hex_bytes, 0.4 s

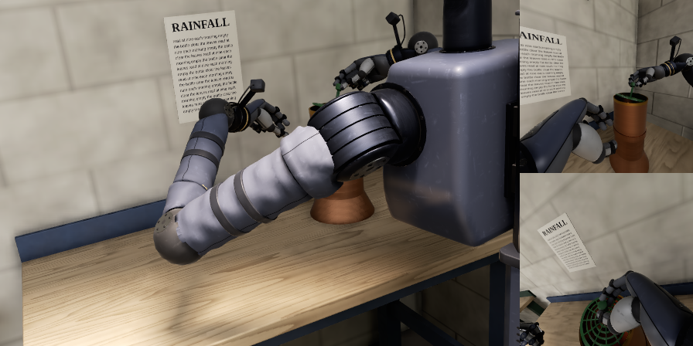R 192 220 1386, -83 48 -28, -33 -1 94, 13, tips 15 33 124, 23 61 125, 6 60 124, -10 43 56, -22 42 51. L 23 282 1223, 66 68 32, 3 41 -91, 24, tips 15 -27 124, 24 -66 126, 7 -66 125, -10 -40 67, -21 -39 59. Base. Camera 1294, -4 30 95, 99 12 0

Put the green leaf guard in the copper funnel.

7F37FC8438026DA7FAFF97EC8007F9800800800800800800800800800800800800800800800800800800BE1800800800800800800800800800800800800800800800800800800
